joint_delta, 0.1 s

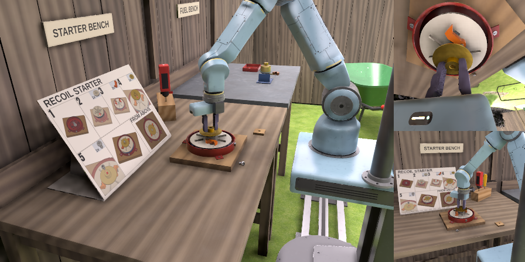R joints -1 26 32 119 -33 47 -100, 441 187 938, 0 0 -100, -71 -70 0, 25. Torso joints 489. Base. Camera 143 1108 1351, 33 -85 -41, -94 -35 -3

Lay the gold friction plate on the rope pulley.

R499501499500499498501475 B500500500
